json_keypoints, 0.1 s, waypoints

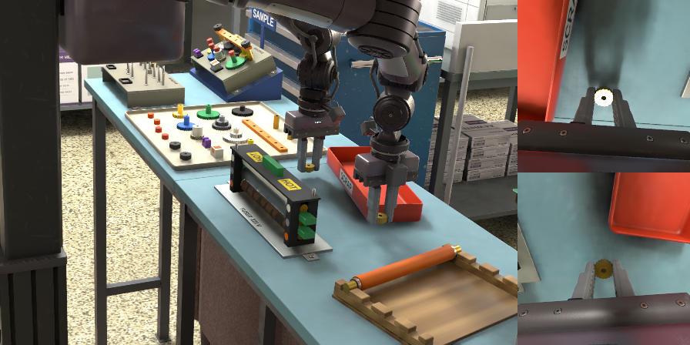R 520 -137 42, 0 0 -100, 100 -1 0, 23. L 525 160 28, 0 0 -100, -100 0 0, 23. Base. Camera -332 -1357 706, 41 83 -37, 91 -41 6
{"right": {"points": [520.3, -137.1, 161.7, 498.6, -137.0, 41.7, 541.6, -137.4, 41.7]}, "left": {"points": [525.0, 160.1, 147.9, 503.5, 160.1, 27.9, 546.6, 159.9, 27.9]}, "base": [0.0, 0.0, 0.000]}

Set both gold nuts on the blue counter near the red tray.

{"right": {"points": [519.4, -137.0, 140.9, 509.1, -137.3, 20.9, 529.1, -137.4, 20.9]}, "left": {"points": [523.8, 159.7, 138.1, 514.0, 159.7, 18.1, 534.0, 159.6, 18.1]}, "base": [0.5, 0.4, 0.000]}
